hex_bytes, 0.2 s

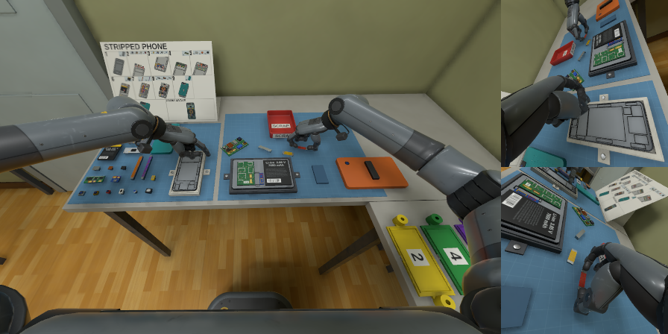R 196 525 512, -1 100 0, -92 -1 40, 21, tips 17 20 108, 26 71 109, 6 44 64, -13 42 57. L -205 477 415, -5 100 -3, -84 -6 -54, 0, tips 35 -77 95, 30 -110 121, 6 -40 65, -13 -38 59. Base. Head 0 52. Camera 1338, 0 78 62, 100 0 0

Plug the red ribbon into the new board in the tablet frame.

7FA8047A4800800800F0F800800800800800800800800800800800800800800800800800800FFF800800800800800800800800800800800800800800800800800
